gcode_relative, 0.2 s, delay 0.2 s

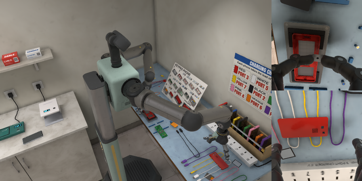R 455 -524 926, 0 1 -100, 0 100 1, 126, tips 0 -76 145, 23 103 129, 0 74 147, -23 103 129. L 286 80 894, 1 1 -100, 100 1 1, 11, tips 0 16 129, 23 -98 133, 0 -12 131, -23 -95 135. Base. Camera -286 -1141 2066, 29 75 -59, 90 -43 -10

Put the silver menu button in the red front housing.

T2 G91 G1 X-5.9 Y-8.9 Z-4.4 A0.0 B0.0 C0.0 S7.7
